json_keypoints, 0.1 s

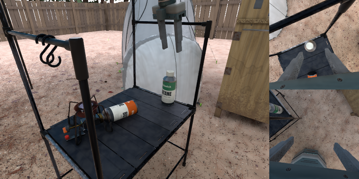R 719 14 447, 0 0 -100, 0 -100 0, 128. L 786 358 296, 12 -22 -97, -87 -50 0, 70. Camera 125 553 429, 90 -5 -44, -6 -100 -2
{"right": {"points": [718.9, 14.1, 566.9, 718.5, 87.8, 446.7, 718.7, -60.2, 447.0]}, "left": {"points": [771.2, 384.1, 412.0, 747.3, 335.7, 295.8, 824.9, 380.7, 295.8]}}

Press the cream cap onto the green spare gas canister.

{"done": true}
